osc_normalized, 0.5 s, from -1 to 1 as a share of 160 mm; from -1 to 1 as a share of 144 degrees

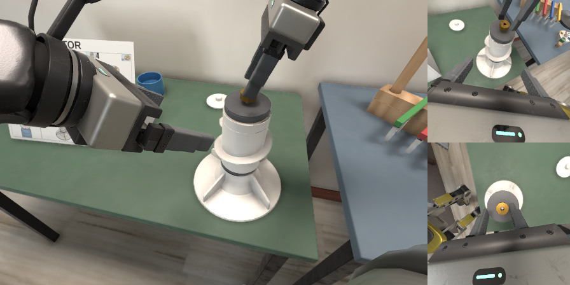R 379 -203 295, 17 28 -95, 86 -52 0, 45. L 336 -64 292, 25 -71 -66, -94 -33 0, 105. Base. Head -22 46. Camera 115 -30 471, 65 -26 -72, -37 -93 0

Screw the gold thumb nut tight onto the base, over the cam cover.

[0.032, -0.008, -0.002, -0.106, 0.043, 0.107, 0.17, 0.000, 0.000, 0.000, 0.000, 0.000, 0.000, -0.91, 0.000, 0.000, 0.000, 0.000, 0.000]
